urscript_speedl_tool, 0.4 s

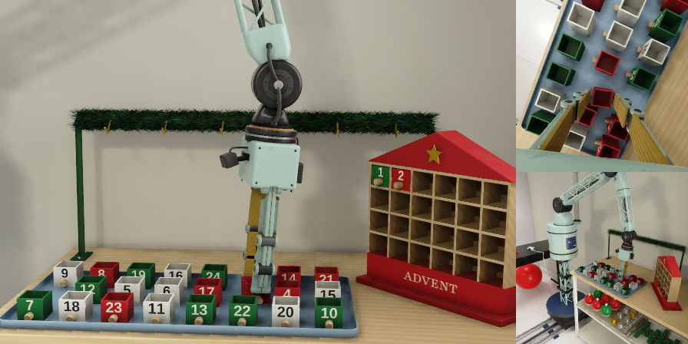R 1 395 1391, -9 100 -2, -21 0 98, 62. Base. Camera 448, 0 15 99, 100 -1 0

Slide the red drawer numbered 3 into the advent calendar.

speedl(in_tool([0.001, 0.000, 0.007, 0.00, 0.00, 0.00]), a=5)
rq_move(165)
set_base([0.000, 0.000, 0.000])
